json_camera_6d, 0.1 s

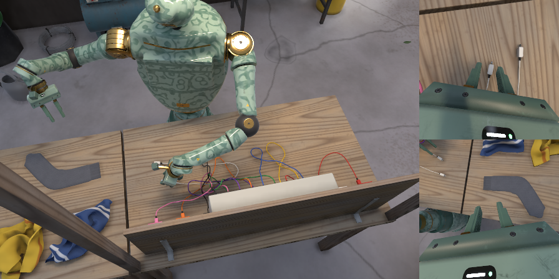R -626 -95 1274, 28 80 53, -85 46 -24, 34. L -196 168 1345, -45 35 82, 22 -85 48, 34. Base. Camera 1320, -1 -49 -87
{"right": {"position": [-0.626, -0.095, 1.274], "rotation": [0.439, 0.382, -0.813, -0.853, 0.461, -0.244], "gripper": 0.034}, "left": {"position": [-0.196, 0.168, 1.345], "rotation": [-0.867, -0.395, -0.305, 0.217, -0.848, 0.483], "gripper": 0.034}, "base": [0.000, 0.000, 0.000]}

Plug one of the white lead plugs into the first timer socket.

{"right": {"position": [-0.626, -0.095, 1.274], "rotation": [0.439, 0.382, -0.813, -0.853, 0.461, -0.244], "gripper": 0.034}, "left": {"position": [-0.195, 0.170, 1.353], "rotation": [-0.876, -0.388, -0.286, 0.216, -0.847, 0.485], "gripper": 0.034}, "base": [0.000, 0.000, 0.000]}
